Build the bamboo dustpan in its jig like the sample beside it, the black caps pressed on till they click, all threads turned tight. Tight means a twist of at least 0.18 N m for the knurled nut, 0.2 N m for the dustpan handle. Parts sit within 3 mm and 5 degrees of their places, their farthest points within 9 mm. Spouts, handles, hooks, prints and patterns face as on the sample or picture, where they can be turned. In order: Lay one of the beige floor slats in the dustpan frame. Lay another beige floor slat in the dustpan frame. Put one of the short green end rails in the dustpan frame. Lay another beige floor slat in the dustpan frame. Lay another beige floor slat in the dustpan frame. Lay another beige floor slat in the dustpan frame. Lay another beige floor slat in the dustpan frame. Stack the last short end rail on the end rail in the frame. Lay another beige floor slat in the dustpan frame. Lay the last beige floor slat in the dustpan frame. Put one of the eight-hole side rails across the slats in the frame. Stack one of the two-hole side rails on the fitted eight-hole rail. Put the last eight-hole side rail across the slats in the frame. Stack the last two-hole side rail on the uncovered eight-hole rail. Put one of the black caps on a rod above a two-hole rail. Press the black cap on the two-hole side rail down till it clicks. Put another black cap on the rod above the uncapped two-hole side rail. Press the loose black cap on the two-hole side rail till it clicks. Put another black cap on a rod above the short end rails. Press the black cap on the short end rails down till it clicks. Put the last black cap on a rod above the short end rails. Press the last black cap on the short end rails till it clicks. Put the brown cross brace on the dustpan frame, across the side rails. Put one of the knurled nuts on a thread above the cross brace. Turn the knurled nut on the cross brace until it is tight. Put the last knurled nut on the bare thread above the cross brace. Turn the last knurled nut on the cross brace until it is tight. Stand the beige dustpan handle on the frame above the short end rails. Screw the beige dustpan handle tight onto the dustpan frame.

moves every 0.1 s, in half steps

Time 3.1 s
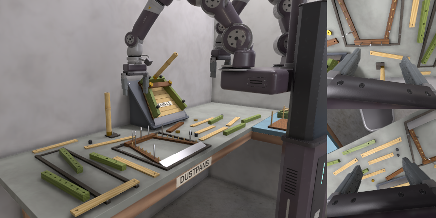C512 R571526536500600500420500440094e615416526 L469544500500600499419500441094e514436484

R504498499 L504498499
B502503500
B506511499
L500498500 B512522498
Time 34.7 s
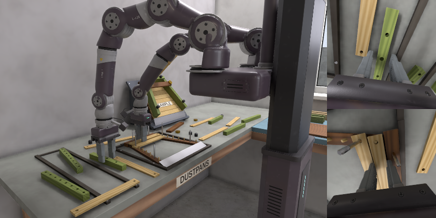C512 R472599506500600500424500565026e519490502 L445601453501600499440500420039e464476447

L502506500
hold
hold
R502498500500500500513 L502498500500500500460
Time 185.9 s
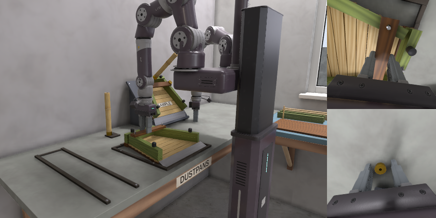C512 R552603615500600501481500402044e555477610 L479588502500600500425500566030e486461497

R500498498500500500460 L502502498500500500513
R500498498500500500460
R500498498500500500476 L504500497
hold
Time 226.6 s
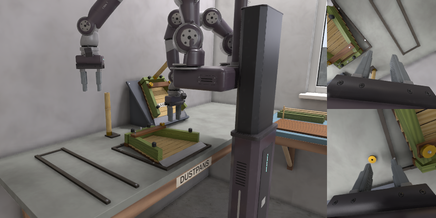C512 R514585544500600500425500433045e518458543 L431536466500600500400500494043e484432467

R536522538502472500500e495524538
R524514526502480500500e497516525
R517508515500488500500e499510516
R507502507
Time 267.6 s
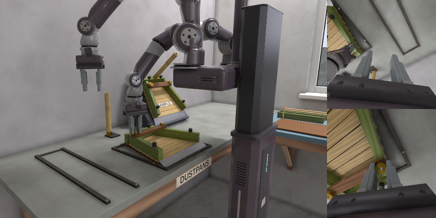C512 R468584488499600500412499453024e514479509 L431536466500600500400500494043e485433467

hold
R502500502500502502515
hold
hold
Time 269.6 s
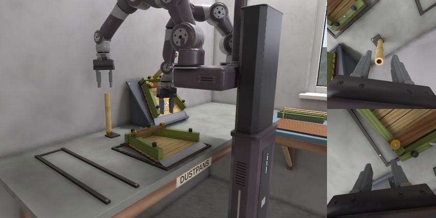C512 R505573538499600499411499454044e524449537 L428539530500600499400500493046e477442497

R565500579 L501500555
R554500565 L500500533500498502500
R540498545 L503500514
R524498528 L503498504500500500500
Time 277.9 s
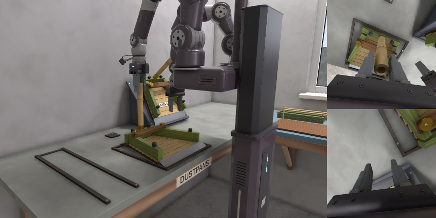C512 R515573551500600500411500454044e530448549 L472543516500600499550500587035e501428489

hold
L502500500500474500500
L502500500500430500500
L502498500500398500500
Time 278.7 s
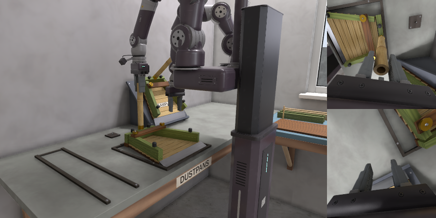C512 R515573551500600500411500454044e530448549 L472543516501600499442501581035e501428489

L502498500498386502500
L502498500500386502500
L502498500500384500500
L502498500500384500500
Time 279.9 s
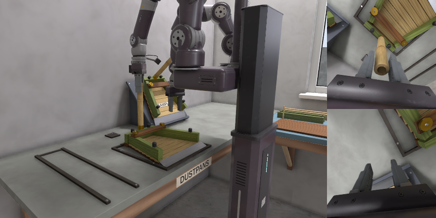C512 R515573551500600500411500454044e530448549 L472543516500600499496499400035e500428490

L504498499500386500500
L502498500500386500500
L502498500500384500500
L502498500500384500500
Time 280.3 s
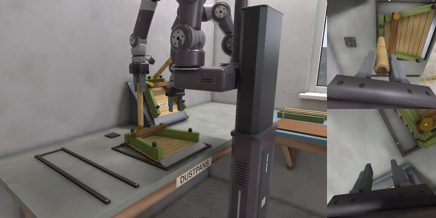C512 R515573551500600500411500454044e530448549 L472543516501600499570499429035e500428490

L504498499498384500500
L504500499498386500500
L502500500500386502500
L502498500500384502500
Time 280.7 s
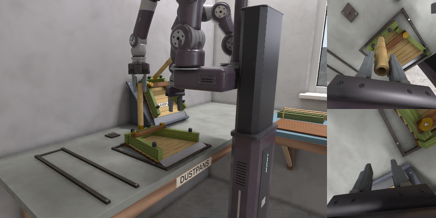C512 R515573551500600500411500454044e530448549 L472543516501600499600499503035e500427490

L502498500500384500500
L504498499498410500500
L502498500498454500500
hold
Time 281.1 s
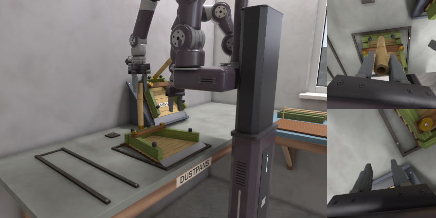C512 R515573551500600500411500454044e530448549 L472543516501600499585500552035e500427490

hold
L502498498500500502485
hold
hold
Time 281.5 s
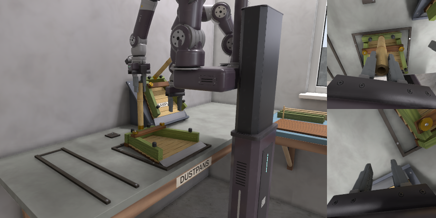C512 R515573551500600500411500454044e530448549 L472543516501600499585500553027e500427490

hold
L504498499500526500500
L504498499502570500500
L502498500502602500504
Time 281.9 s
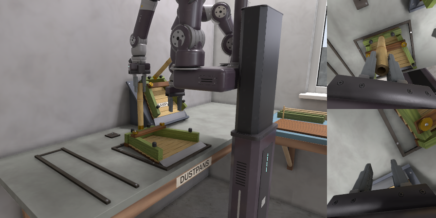C512 R515573551500600500411500454044e530448549 L472543516500600499594500533027e500427490

L502498500502612498500
L504498499500614498500
L504498499500616498500
L502498500500616498500
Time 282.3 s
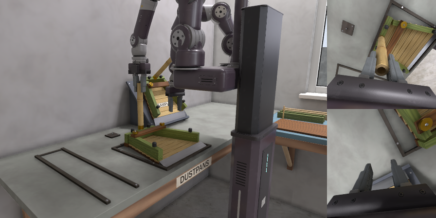C512 R515573551500600500411500454044e530448549 L472543516500600499583499445027e500427490

L502498500500616498500
L502498500500614498500
L502498500500614498500
L502498500500616498500
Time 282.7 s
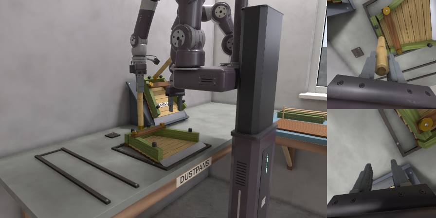C512 R515573551500600500411500454044e530448549 L472543516500600499516499401027e500427490

L502498500500616498500
L502498500500616498500
L502498500500614500500
L502498500500614500500
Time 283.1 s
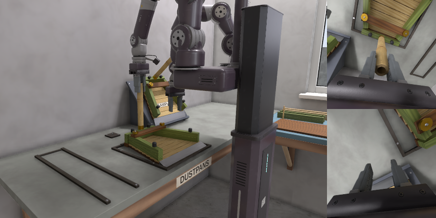C512 R515573551500600500411500454044e530448549 L472543516500600499439499421027e499427490

L502498500500616500500
L502498500500616500500
L502498500500616500500
L502498500500614500500
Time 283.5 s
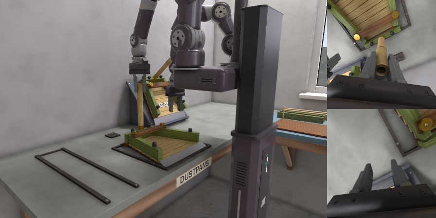C512 R515573551500600500411500454044e530448549 L472543516500600499400500492027e499426491

L502498500500614500500
L502498502500616500500
L502498502500616500500
L502498500500616500500
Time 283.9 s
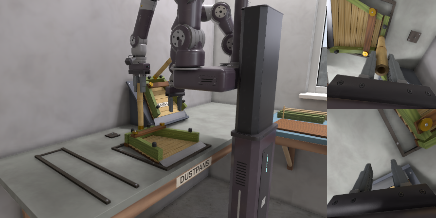C512 R515573551500600500411500454044e530448549 L472543516500600500427500568027e499426491

L504498499500614500500
L504498499500614500500
L504496499500616498500
Re494498501 L504496499500616498500e505506495
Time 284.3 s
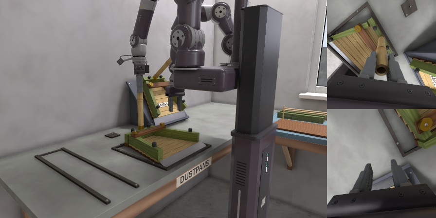C512 R515573551500600500411500454044e530448549 L472543516500600499500501600027e499426491

L504496499500614500500
L502496500502590500500
L502496500500548500500
L502496500500514500500
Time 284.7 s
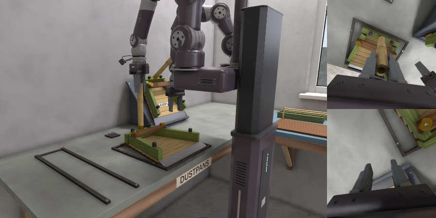C512 R515573551500600500411500454044e529448549 L472543516500600499550500587027e499427490

hold
hold
L502496500500500500510
L502496500500500500508
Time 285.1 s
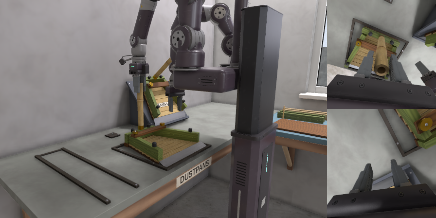C512 R515573551500600500411500454044e529448549 L472543516501600499550500587037e499427490

hold
hold
L504500497500474500500
L504500497500430500500
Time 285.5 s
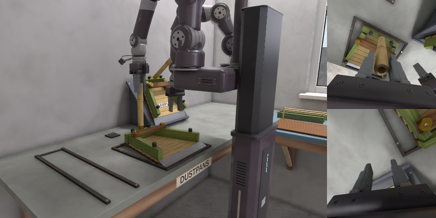C512 R515573551500600500411500454044e529448549 L472543516501600499538500592035e499427490

L504498499500398500500
L502498500500388500500
L502498500498386500500
L502498500498384500500
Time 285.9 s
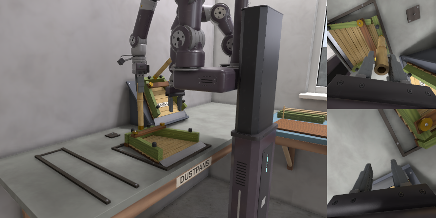C512 R515573551500600500411500454044e529448549 L472543516501600499460501592035e499427490

L502498500498384500500
L502498500498384502500
L502498500498386502500
L502498500500386500500
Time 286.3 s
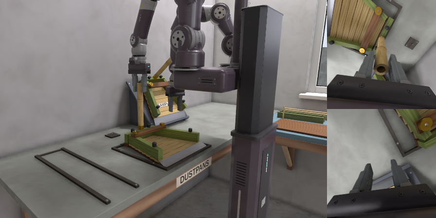C512 R515573551500600500411500454044e529448549 L472543516500600499406500533035e499427491

L502500500500384500500
L502500500500384500500
L504498499500386500500
L504498497500386500500
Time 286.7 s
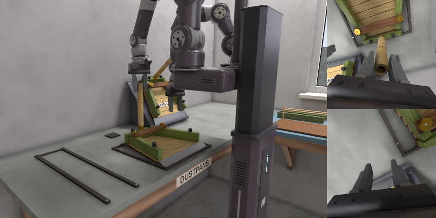C512 R515573551500600500411500454044e529448549 L472543516501600499412500453035e499427491

L502498498498384500500
L502498500498384500500
L502498502498384500500
L504498499500386500500
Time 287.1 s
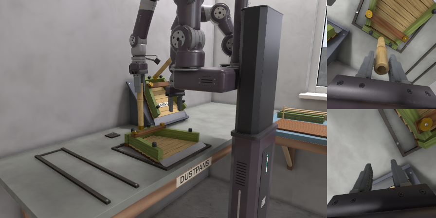C512 R515573551500600500411500454044e529448549 L472543516501600499475499403035e499427491

L504498499500386502500
L502498500500384502500e503502495
L502498500500384500500
L502498500500386500500
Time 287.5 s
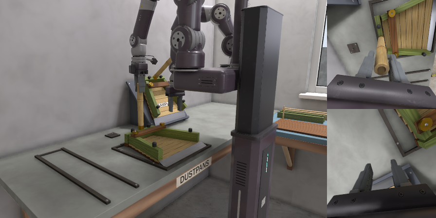C512 R515573551500600500411500454044e529448549 L472543516501600499555499416035e499427491

L502498500498386500500
L502498500498384500500
L502498500500384500500
L504498497500386502500
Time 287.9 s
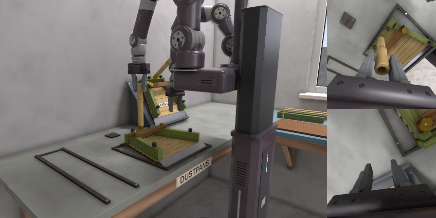C512 R515573551500600500411500454044e529448549 L472543516501600500599499483035e499427491

L502498498498386502500
L502498500498384500500
L502500500500408500500
L502500500500454500500
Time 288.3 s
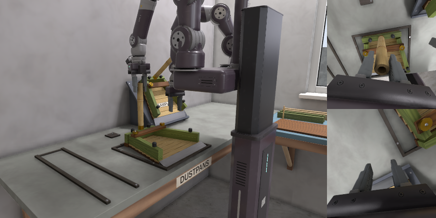C512 R515573551500600500411500454044e529448549 L472543516501600500586499551035e499426491

hold
hold
L504498499500500500485
hold
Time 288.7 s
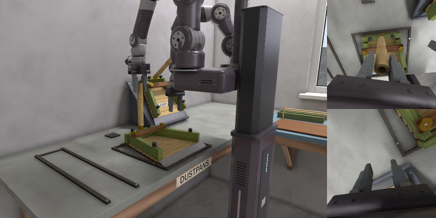C512 R515573551500600500411500454044e529448549 L472543516501600499585499553027e499426491

hold
L502498500
L502498500500526500500
L502498500500568500500
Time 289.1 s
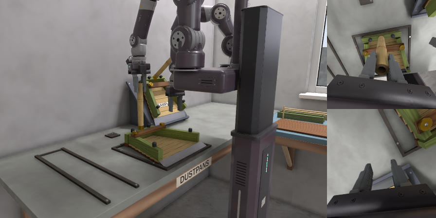C512 R515573551500600500411500454044e529448549 L472543516501600499591500541027e499426491

L502498500502602500504
L502498500502614500500
Re498500500 L502498500502614500500e505504495
L502498500502614498500
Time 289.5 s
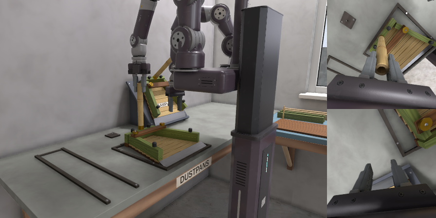C512 R515573551500600500411500454044e529448549 L472543516500600499593499464027e499427491

L502498500502616498500
L502498500502616498500
L502498500500614498500
L502498500500614498500
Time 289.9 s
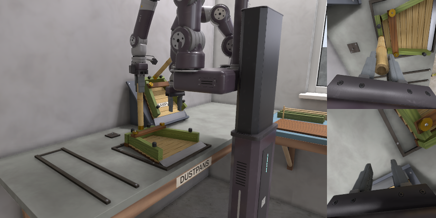C512 R515573551500600500411500454044e529448549 L472543516500600499536499407027e499427491

L502498500500616498500
L502498500500616498500
L502498500500616500500
L502498500500614500500
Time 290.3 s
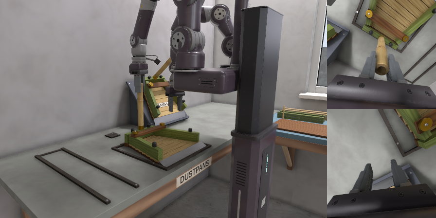C512 R515573551500600500411500454044e529448549 L472543516500600499456499410027e499427491

L502496500500614500500
L502496500500616500500
L502496500500616500500
L502496500500616500500
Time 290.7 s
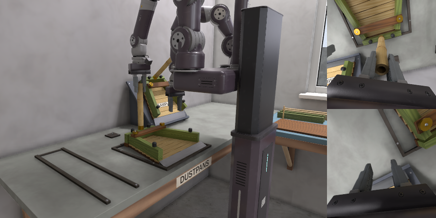C512 R515573551500600500411500454044e529448549 L472543516500600499404500471027e499427491

L502496500500616500500
L502496500502616500500
L502496500502614498500
L502496500500614498500
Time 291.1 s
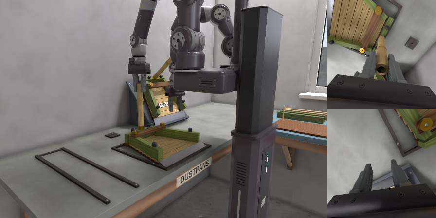C512 R515573551500600500411500454044e529448549 L472543516500600499414501551027e499427491

L502496500500614500500
L502496500500616500500
L504496499500616500500
L504496499500616500500
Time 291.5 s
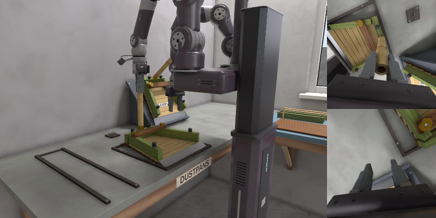C512 R515573551500600500411500454044e529448549 L472543516500600499479501598027e499427491

L504496499502614498500
L504496499502614498500
L502496500500590500500
L502496500500548500500
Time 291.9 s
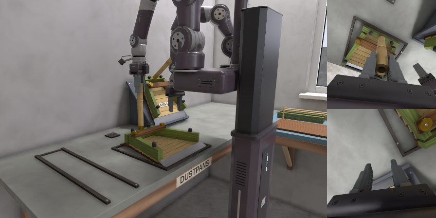C512 R515573551500600500411500454044e529448549 L472543516501600499547500588027e499426491

hold
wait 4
L502494498
hold
hold
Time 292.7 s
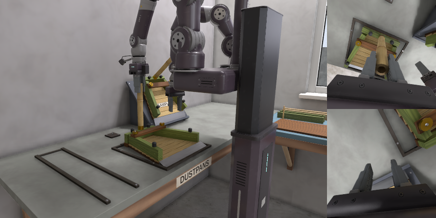C512 R515573551500600500411500454044e529448549 L472543516501600499549500587027e499426491

hold
L504494499500500500510
L504494499500500500508
hold
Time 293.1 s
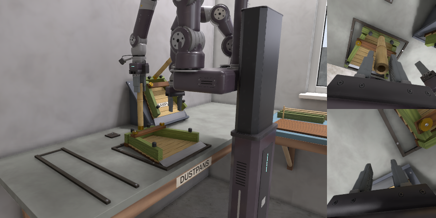C512 R515573551500600500411500454044e529448549 L472543516501600499549500587037e499426491

hold
L502500500500476500500
L500500500500432500500
L502498498500398500500
